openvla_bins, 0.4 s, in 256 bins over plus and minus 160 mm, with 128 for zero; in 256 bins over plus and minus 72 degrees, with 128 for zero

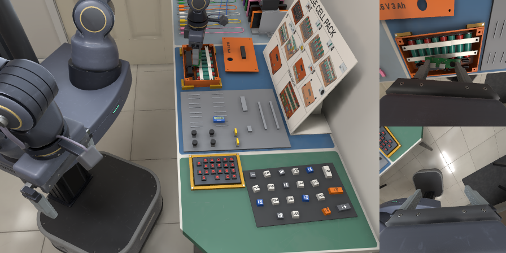R -213 102 561, -1 63 77, -40 71 -58, 110. L 26 -261 1135, 0 63 77, -14 76 -63, 63. Base. Camera 777, 1 -63 -77

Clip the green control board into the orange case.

128 128 128 128 128 128 255 106 113 150 128 117 114 122 128 128 128
